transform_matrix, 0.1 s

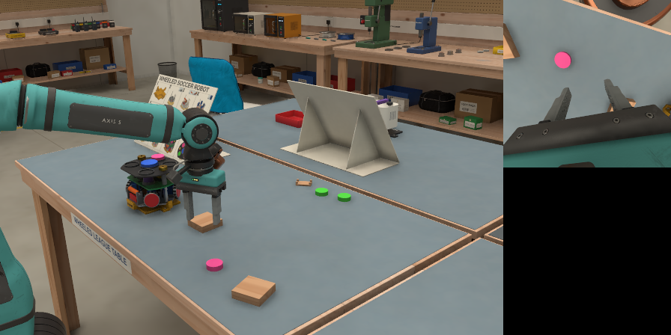R 473 -109 104, 0 2 -100, -51 86 1, 62. Base. Camera -100 -1189 670, 52 78 -34, 82 -57 -4
matrix: -0.859 -0.511 0.003 0.473 -0.511 0.859 0.016 -0.109 -0.010 0.012 -1.000 0.104; gripper: 0.062
base: 0.000 0.000 0.000

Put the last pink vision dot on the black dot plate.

matrix: -0.862 -0.506 0.005 0.461 -0.506 0.863 -0.001 -0.172 -0.004 -0.003 -1.000 0.077
